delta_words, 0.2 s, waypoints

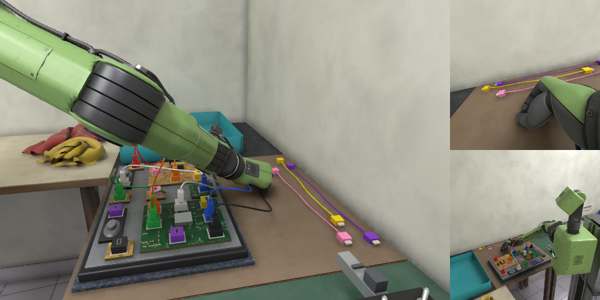R 80 343 744, 4 69 72, 100 4 -9, 2, tips 22 34 124, 16 58 125, 6 44 73, -10 40 65. Base. Camera 359, 0 32 95, 100 1 0

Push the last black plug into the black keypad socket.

R right 1 down 5 tipaway 0 close 2t496518494i503482493m500500497r500500497 B500500500
